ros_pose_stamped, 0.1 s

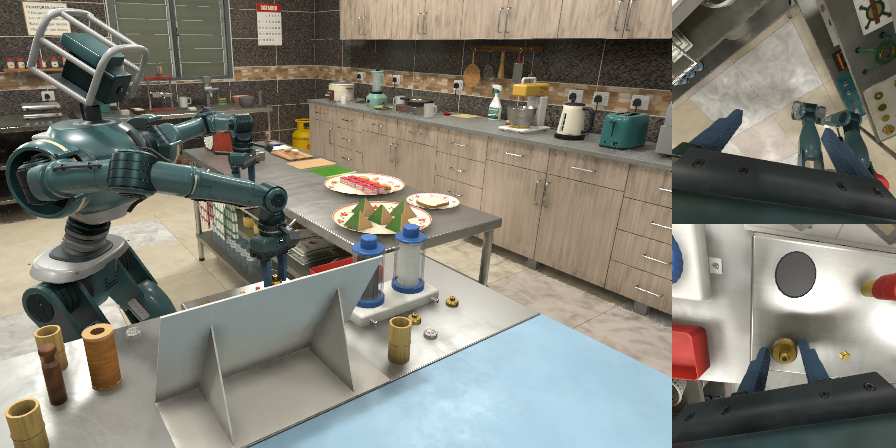R 548 -126 108, 2 -1 -100, -43 -90 0, 41. L 303 331 199, 0 0 -100, -2 -100 0, 110. Base. Camera 898 -1161 648, -18 92 -34, 98 19 0
right_pose: {position: {x: 0.5478, y: -0.1262, z: 0.1076}, orientation: {x: 0.976, y: -0.218, z: 0.009, w: 0.002}}
right_gripper: {position: 0.0408}
left_pose: {position: {x: 0.3028, y: 0.3307, z: 0.1990}, orientation: {x: 1.000, y: -0.008, z: 0.000, w: 0.002}}
left_gripper: {position: 0.1100}
base: {forward: 0.0000, left: 0.0000, turn_left: 0.000}

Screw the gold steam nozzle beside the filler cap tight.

right_pose: {position: {x: 0.5468, y: -0.1263, z: 0.1076}, orientation: {x: 0.999, y: 0.046, z: 0.007, w: 0.005}}
left_pose: {position: {x: 0.3029, y: 0.3308, z: 0.1989}, orientation: {x: 1.000, y: -0.008, z: 0.000, w: 0.002}}
base: {forward: 0.0000, left: 0.0001, turn_left: 0.000}
